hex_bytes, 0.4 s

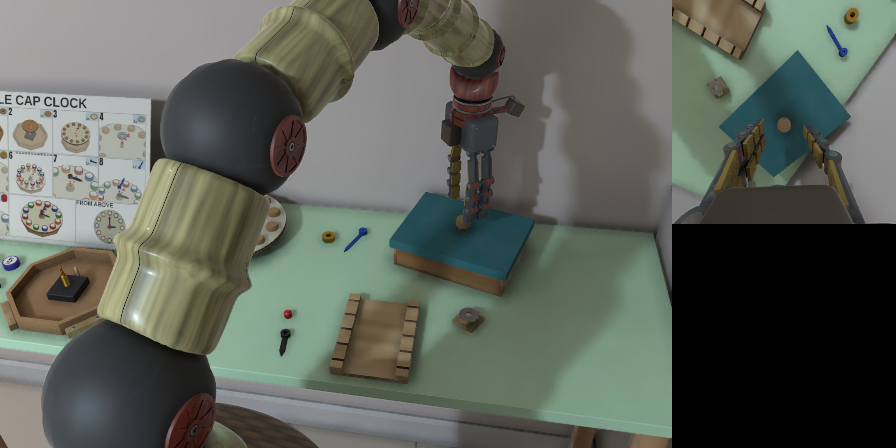R 192 712 988, 0 100 0, -36 0 93, 63. Base. Camera 843, -3 61 79, 100 5 0

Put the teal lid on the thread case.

8097FB531800800800788800800800
